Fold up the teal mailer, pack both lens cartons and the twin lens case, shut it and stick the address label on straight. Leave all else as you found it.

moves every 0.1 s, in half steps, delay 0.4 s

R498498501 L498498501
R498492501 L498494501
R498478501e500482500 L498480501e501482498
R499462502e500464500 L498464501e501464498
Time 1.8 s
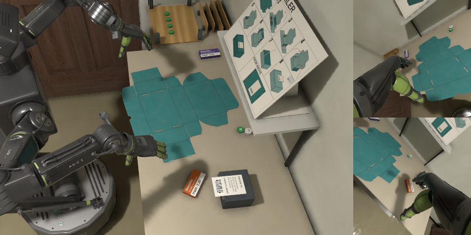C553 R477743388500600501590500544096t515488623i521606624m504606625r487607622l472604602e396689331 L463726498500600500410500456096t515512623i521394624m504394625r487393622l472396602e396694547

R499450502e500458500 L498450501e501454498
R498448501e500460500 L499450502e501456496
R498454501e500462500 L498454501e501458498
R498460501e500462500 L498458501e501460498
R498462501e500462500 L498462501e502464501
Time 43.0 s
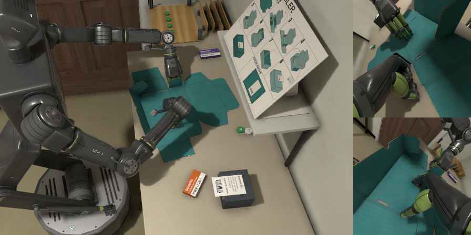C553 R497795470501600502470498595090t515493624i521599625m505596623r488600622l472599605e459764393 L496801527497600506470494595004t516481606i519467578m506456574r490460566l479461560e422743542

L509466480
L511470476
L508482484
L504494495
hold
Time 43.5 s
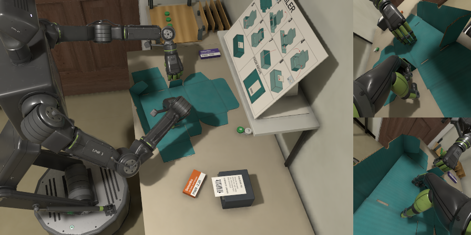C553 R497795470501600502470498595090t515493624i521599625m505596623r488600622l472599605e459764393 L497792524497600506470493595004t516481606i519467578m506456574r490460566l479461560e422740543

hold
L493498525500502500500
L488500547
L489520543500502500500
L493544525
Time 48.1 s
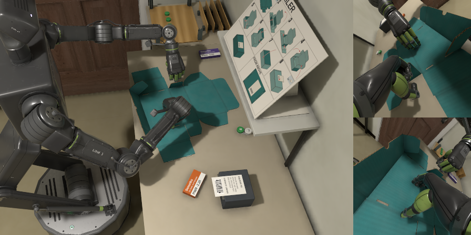C553 R497795470501600502470498595090t515493624i521599625m505596623r488600622l472599605e459764393 L499789521497600506470493595004t516481606i519467578m506456574r490460566l479461560e423741542

L497550516
L500540506
L501530503
L501522503
L502512501
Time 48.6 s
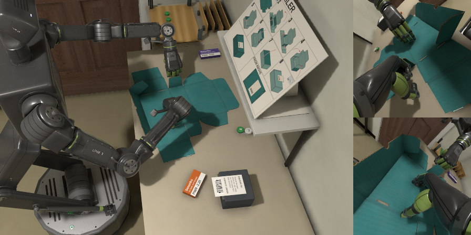C553 R497795470501600502470498595090t515493624i521599625m505596623r488600622l472599605e459764393 L496797530497600506472494596004t516481606i519467578m506456574r490460566l479461560e422741543

hold
hold
hold
L500502500
L499506502500496500500
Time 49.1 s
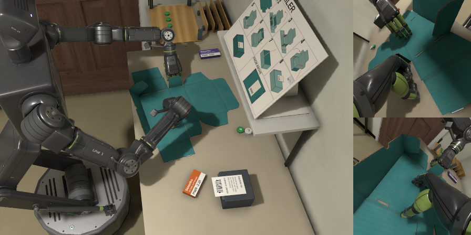C553 R497795470501600502470498595090t515493624i521599625m505596623r488600622l472599605e459764393 L496800531497600506472493596004t516481606i519467578m506456574r490460566l479461560e422743541

L499506502
L500504500
L502504501
L502504501
L503504499
hold
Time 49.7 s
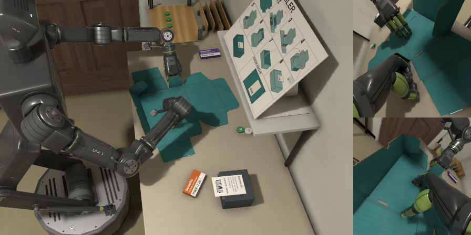C553 R497795470501600502470498595090t515493624i521599625m505596623r488600622l472599605e459764393 L495801531497600506470493595004t516481606i519467578m506456574r490460566l479461560e421743542

L502500501
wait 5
L505500487
L508500477
L508500477
L509500482
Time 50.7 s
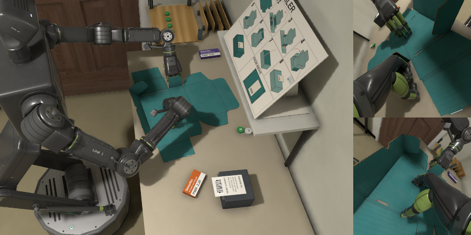C553 R497795470501600502470498595090t515493624i521599625m505596623r488600622l472599605e459764393 L495802531497600506470493595004t516481606i519467578m506456574r490460566l479461560e422743541

L506492489
L504484495
L503476497
L502470494
L503466491
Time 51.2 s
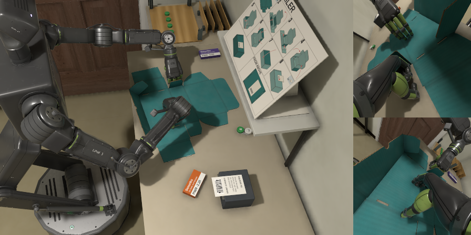C553 R497795470501600502470498595090t515493624i521599625m505596623r488600622l472599605e459764393 L497801526497600506470493595004t516481606i519467578m506456574r490460566l479461560e423744540

L507466486
L510466478
L511470476
L506484483
L502496494
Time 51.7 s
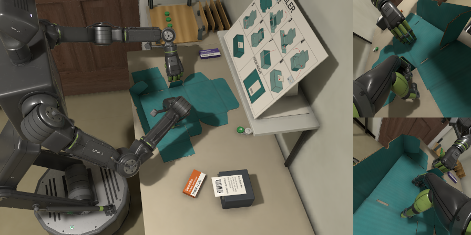C553 R497795470501600502470498595090t515493624i521599625m505596623r488600622l472599605e459764393 L497794524497600506470493595004t516481606i519467578m506456574r490460566l479461560e423742541

L502500501
hold
hold
L493496525
L487498548500502500500
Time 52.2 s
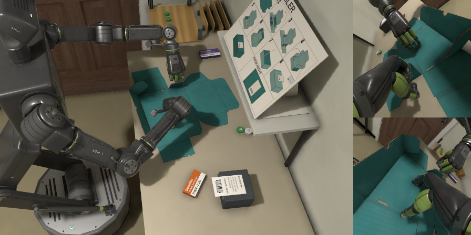C553 R497795470501600502470498595090t515493624i521599625m505596623r488600622l472599605e459764393 L499789520497600506470493595004t516481606i519467578m506456574r490460566l479461560e424741541

L487520548
L492544533
L498548518
L500540506
L501530504
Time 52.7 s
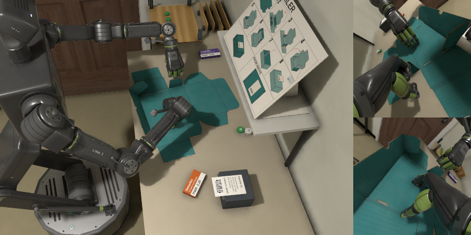C553 R497795470501600502470498595090t515493624i521599625m505596623r488600622l472599605e459764393 L497790528497600506471493595004t516481606i519467578m506456574r490460566l479461560e422741543

L501522503
L502512501
hold
hold
hold
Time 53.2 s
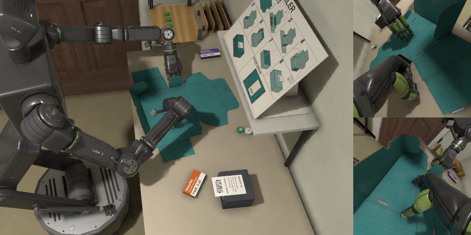C553 R497795470501600502470498595090t515493624i521599625m505596623r488600622l472599605e459764393 L496800531497600506471494596004t516481606i519467578m506456574r490460566l479461560e422743541

L489482507
L473466516500502500500
L451470525500506500500
L432482531499508502500e436506554
L422490534499510502500
L420498535499512502500
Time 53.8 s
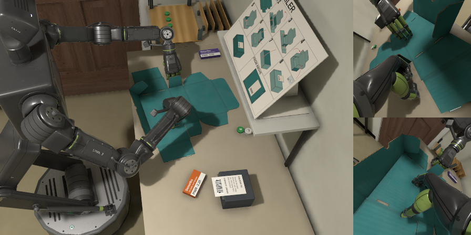C553 R497795470501600502470498595090t515493624i521599625m505596623r488600622l472599605e459764393 L493797532497600506472493596004t516481606i519467578m506456574r490460566l479461560e419744545

L426506529499512502500
L438510525499510502500
L457518514
L473526505500502500500
L487526500
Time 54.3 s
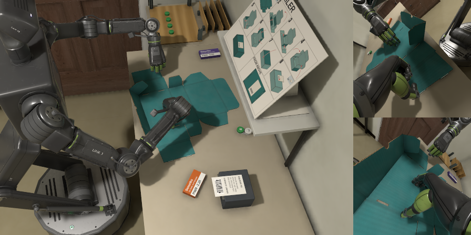C553 R497795470501600502470498595090t515493624i521599625m505596623r488600622l472599605e459764393 L472794541498600507481493598004t516481606i519467578m506456574r490460566l479461560e400746557

L494520498
L498512499
hold
hold
hold
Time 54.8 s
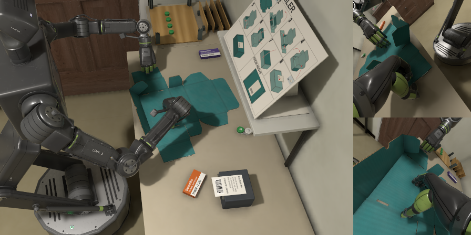C553 R497795470501600502470498595090t515493624i521599625m505596623r488600622l472599605e459764393 L465800543498600507484493598004t516481606i519467578m506456574r490460566l479461560e393748559

L505502498
L506504496
L506506496499502502500
hold
L503504499
L502504501
L502504501
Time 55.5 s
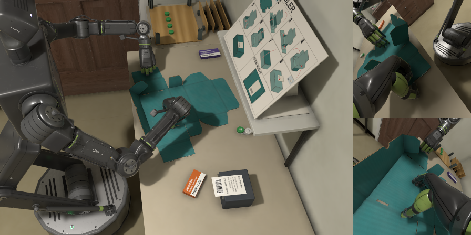C553 R497795470501600502470498595090t515493624i521599625m505596623r488600622l472599605e459764393 L465801542498600507484493598004t516481606i519467578m506456574r490460566l479461560e394748559

L503500499
hold
hold
hold
hold
hold
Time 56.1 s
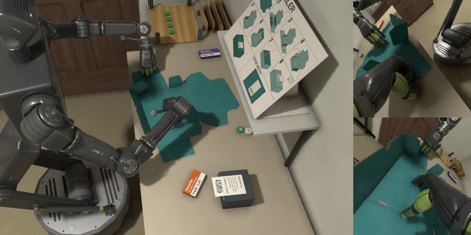C553 R497795470501600502470498595090t515493624i521599625m505596623r488600622l472599605e459764393 L465802542497600507485493599004t516481606i519467578m506456574r490460566l479461560e394749559

L504500495
L507500487
L507500486
L506500489
L506496489
L505492491
L505490493
L505488493
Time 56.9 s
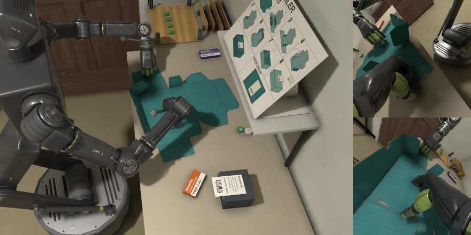C553 R497795470501600502470498595090t515492624i521599625m505596623r488600622l472599605e459764393 L466802541497600507484493598006t517482607i519467578m506456574r490460566l479461560e394749558

hold
hold
hold
L499498504
L495500513
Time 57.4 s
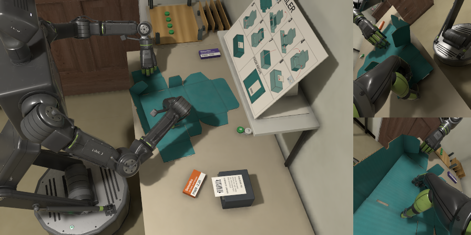C553 R497796470501600502470498595090t515492624i521599625m505595623r488600622l472599605e459764393 L466800540497600507484493598006t517483608i519467578m506456574r490460566l479461560e395748559

L497508514500500500500
L500516506
L503514497
L505506491
L506502489
L505498491
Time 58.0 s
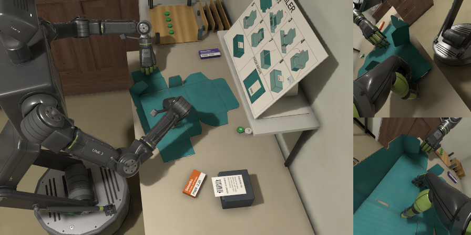C553 R497795470501600502470498595090t515493624i521599625m505596623r488600622l472599605e459764393 L465801542497600506485493599004t516481606i519467578m506456574r490460566l479461560e394749559

L505484493
L505466493
L507448487
L509434480
L514424467
